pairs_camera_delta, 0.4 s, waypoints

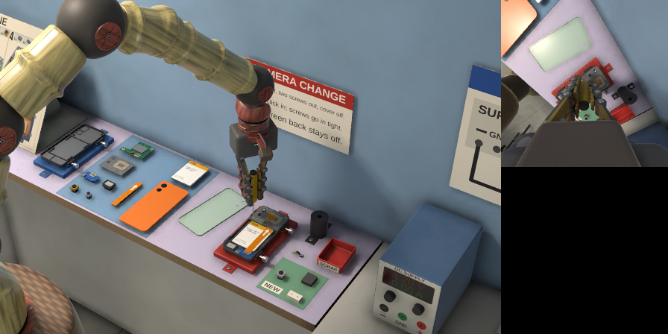R 7 55 1818, 0 78 63, 94 -22 27, 15. Camera 1280, 0 -78 -62

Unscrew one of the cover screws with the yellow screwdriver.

position x=-2 y=+1 z=-2 rotation rx=-0.5 ry=-42.0 rz=-33.7 grip=-15
